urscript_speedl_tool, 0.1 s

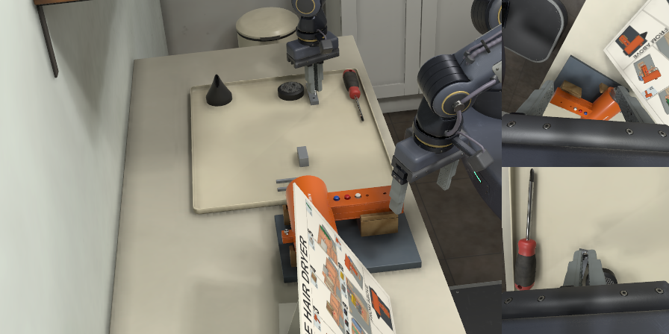R 62 989 1691, 0 100 0, -92 0 -39, 8. L 199 833 1062, -11 98 17, -85 0 -53, 90. Base. Camera 1810, -5 58 81, 100 9 0

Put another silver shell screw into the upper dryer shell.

speedl(in_tool([0.205, 0.067, -0.031, 0.00, 0.01, -0.53]), a=5) # right
rq_move(238) # right
speedl(in_tool([0.000, 0.000, 0.000, 0.00, 0.00, 0.00]), a=5) # left
rq_move(47) # left
set_base([0.000, 0.000, 0.00])
